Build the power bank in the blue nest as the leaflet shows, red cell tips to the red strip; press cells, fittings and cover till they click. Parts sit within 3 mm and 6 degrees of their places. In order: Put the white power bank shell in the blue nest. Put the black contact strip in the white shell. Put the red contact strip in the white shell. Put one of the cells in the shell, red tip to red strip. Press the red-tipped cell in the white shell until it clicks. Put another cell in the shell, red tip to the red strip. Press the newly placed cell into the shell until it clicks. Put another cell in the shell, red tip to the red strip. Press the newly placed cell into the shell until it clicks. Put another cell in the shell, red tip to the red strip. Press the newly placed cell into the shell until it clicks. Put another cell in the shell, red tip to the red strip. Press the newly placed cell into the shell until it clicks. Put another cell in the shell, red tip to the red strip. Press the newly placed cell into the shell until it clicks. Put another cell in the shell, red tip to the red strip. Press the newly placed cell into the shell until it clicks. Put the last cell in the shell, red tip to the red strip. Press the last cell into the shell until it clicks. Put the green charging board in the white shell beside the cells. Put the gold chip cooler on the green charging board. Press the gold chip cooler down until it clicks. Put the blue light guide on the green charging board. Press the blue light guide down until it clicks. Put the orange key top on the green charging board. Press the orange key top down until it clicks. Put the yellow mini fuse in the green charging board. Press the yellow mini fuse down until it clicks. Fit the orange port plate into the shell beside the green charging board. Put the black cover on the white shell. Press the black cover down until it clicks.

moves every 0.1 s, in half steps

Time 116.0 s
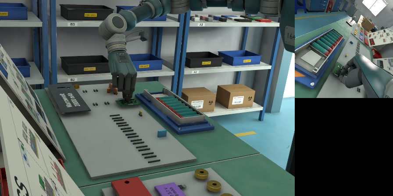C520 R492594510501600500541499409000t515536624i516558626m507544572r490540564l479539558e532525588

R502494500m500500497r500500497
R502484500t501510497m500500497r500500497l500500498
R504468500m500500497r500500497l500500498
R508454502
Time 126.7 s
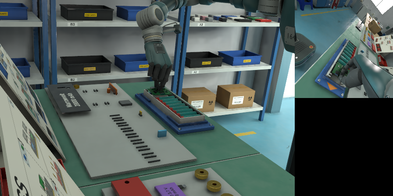C520 R517588526491600504543508410001t516536624i516558625m507545562r490543556l478542551e545519613

hold
R502504502494500492500t500512496
R500510504489500485500
R500518504491500487500
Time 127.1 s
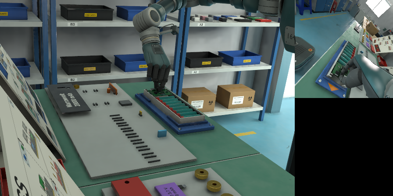C520 R517589526497600500543502410000t515536624i516558625m507545562r490543556l478542551e545520613

R502520500
R504518498e498498498
R502512498
R502508500
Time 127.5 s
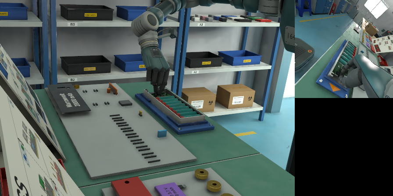C520 R517592526499600498543499410001t515535624i516558625m507545562r490543556l478542551e545521612

hold
hold
hold
R504500500
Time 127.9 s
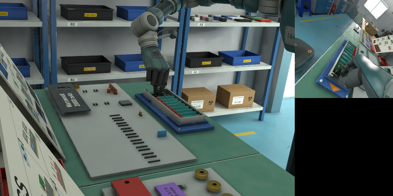C520 R517592526499600498543499410002t515535624i516558625m507545562r490543556l478542551e545521612

R504494500t502512496i501492498
R502492500502506500500
R502490500502510500500
hold
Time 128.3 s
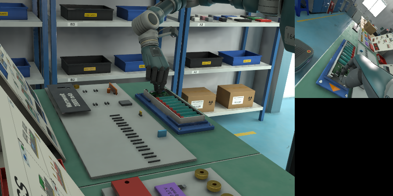C520 R517591526500600499540499408000t515537624i516559626m507545562r490543556l478542551e545521613

R504496500500502502500i502490497
hold
hold
R502498498
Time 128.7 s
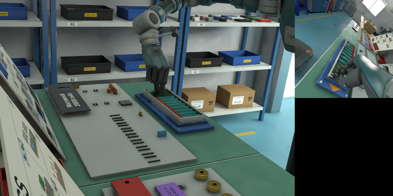C520 R517591526499600499539499408000t515537624i516559626m507545562r490543556l478542551e546520613

R502500498
R502502498500498500500
R502506498
R502506498
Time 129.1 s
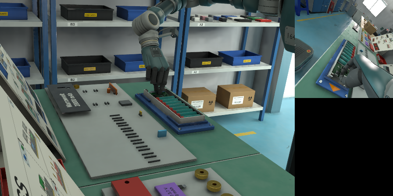C520 R517592526499600499540499408000t515537624i516559626m507545562r490543556l478542551e545521613

R502508500
R504506500
R504504500
hold
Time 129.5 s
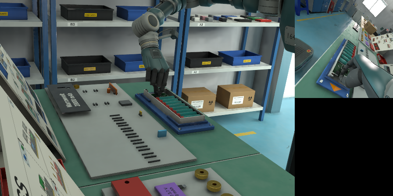C520 R517593526499600499540499408000t515536624i516559626m507545562r490543556l478542551e545521613

R502502498
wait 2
Rt501508498i500493498
Rt500503499i500498499
Rt500499500i500501500
Rt500499500i500502500
Rt500499500i500502500
Rt500498500i500503500
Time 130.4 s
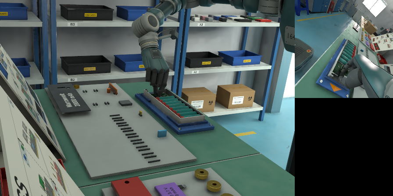C520 R517593526499600499540499408003t515534624i516559625m507545562r490543556l478542551e545521612

Rt500497499i500504500
Ri500504501
R504498500t500499500i499504501
R504490500i499504501
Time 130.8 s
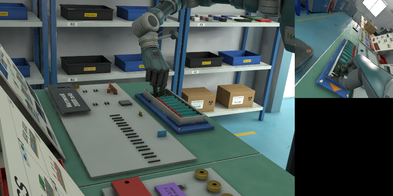C520 R517593526499600499540499408007t515531624i516562626m507545562r490543556l478542551e545521613

R502480500500502500500
R496466498500508500500t500501500i500502500
R486458501500516500500t500498500i500502499m500499505r500498503l501498502
R462468506500542500500t500497500i500501499m500499504r500499503l500499503
